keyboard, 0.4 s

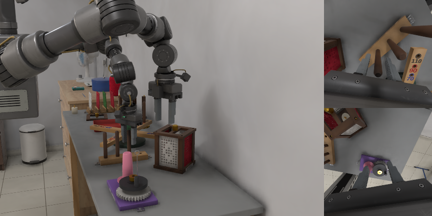R 10 291 1099, 0 100 0, 73 0 -69, 48. L -136 456 1362, 0 100 0, -80 0 59, 40. Base. Camera 541, 0 23 97, 100 0 0

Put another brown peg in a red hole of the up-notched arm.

L> x38
